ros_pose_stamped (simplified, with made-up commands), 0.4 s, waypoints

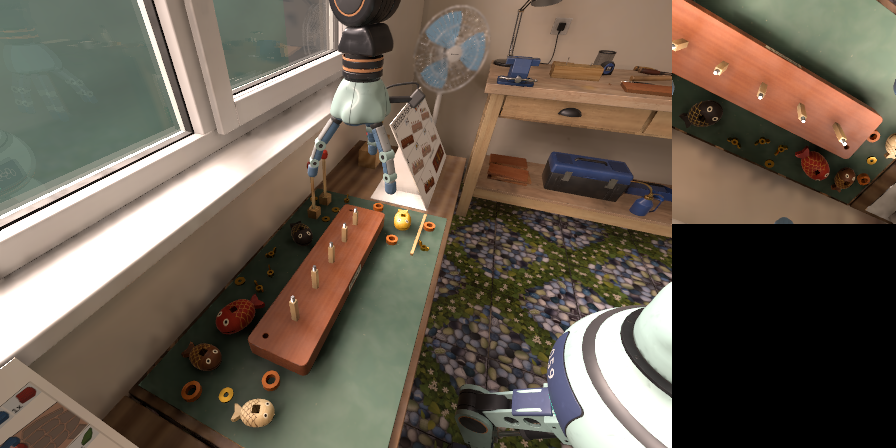R 454 -103 328, 0 0 -100, 0 100 0, 142, tips 0 -82 147, 71 41 147, -71 41 147. Base. Camera 291 363 592, 32 -71 -63, -92 -40 -1
pose: {position: {x: 0.4540, y: -0.1030, z: 0.3276}, orientation: {x: 0.000, y: 1.000, z: 0.000, w: 0.000}}
gripper: {position: 0.1421}
thumb: {thumb_x: 0.0000, thumb_y: -0.0818, thumb_z: 0.1467}
index: {index_x: 0.0707, index_y: 0.0408, index_z: 0.1467}
middle: {middle_x: -0.0707, middle_y: 0.0407, middle_z: 0.1467}
base: {forward: 0.0000, left: 0.0000, turn_left: 0.000}

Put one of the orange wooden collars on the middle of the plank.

pose: {position: {x: 0.4530, y: -0.1067, z: 0.3305}, orientation: {x: 0.000, y: 1.000, z: 0.000, w: 0.000}}
gripper: {position: 0.1231}
thumb: {thumb_x: 0.0000, thumb_y: -0.0698, thumb_z: 0.1467}
index: {index_x: 0.0597, index_y: 0.0342, index_z: 0.1469}
middle: {middle_x: -0.0597, middle_y: 0.0342, middle_z: 0.1469}
base: {forward: 0.0001, left: -0.0001, turn_left: 0.000}
